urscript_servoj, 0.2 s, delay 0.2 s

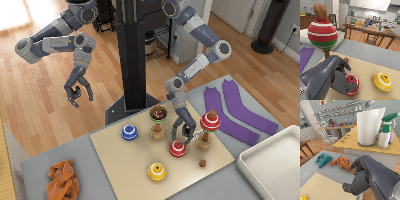R joints 63 67 -87 132 19 -95 132, 481 -221 251, 62 34 -70, 47 -88 0, 28, tips 15 17 124, 15 76 125, 6 44 74, -10 40 66, -21 39 59. L joints 47 55 -100 94 -1 -64 137, 601 158 82, 56 -41 -72, -59 -81 0, 23, tips 15 -20 124, 15 -73 125, 6 -44 74, -10 -40 67, -21 -39 60. Torso joints 591. Base. Camera 1140 -35 1016, -64 8 -77, 12 99 0
servoj([1.0953, 1.1747, -1.5201, 2.3005, 0.3286, -1.6593, 2.3082]) # right
rq_move(180) # right
set_thumb([0.015, 0.017, 0.124]) # right
set_index([0.015, 0.076, 0.125]) # right
set_middle([0.006, 0.044, 0.074]) # right
set_ring([-0.010, 0.040, 0.066]) # right
set_little([-0.021, 0.039, 0.059]) # right
servoj([0.8169, 0.9519, -1.7464, 1.6320, -0.0108, -1.1251, 2.3982]) # left
rq_move(193) # left
set_thumb([0.015, -0.020, 0.124]) # left
set_index([0.015, -0.073, 0.125]) # left
set_middle([0.006, -0.044, 0.074]) # left
set_ring([-0.010, -0.040, 0.067]) # left
set_little([-0.021, -0.039, 0.060]) # left
set_torso([0.591])
set_base([0.000, 0.000, 0.0000])

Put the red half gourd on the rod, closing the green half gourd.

set_middle([0.006, 0.043, 0.074]) # right
set_little([-0.021, 0.040, 0.059]) # right
servoj([0.8101, 0.9167, -1.7758, 1.5694, -0.0662, -1.0620, 2.4420]) # left
set_thumb([0.015, -0.021, 0.124]) # left
set_middle([0.006, -0.044, 0.075]) # left
set_little([-0.021, -0.039, 0.059]) # left
set_base([0.000, 0.000, -0.0001])
